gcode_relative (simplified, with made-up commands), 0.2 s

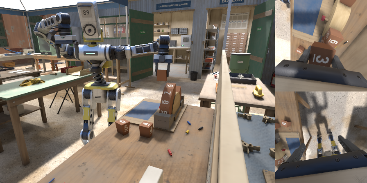R 427 9 409, 0 0 -100, 0 -100 0, 110. L 309 563 288, 17 -1 -99, 12 99 1, 58. Base. Camera 1371 622 507, -94 -19 -30, -20 98 -1

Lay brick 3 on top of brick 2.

T2 G91 G1 X-44.9 Y25.1 Z2.7 A-0.9 B-6.4 C-1.7 S47.6
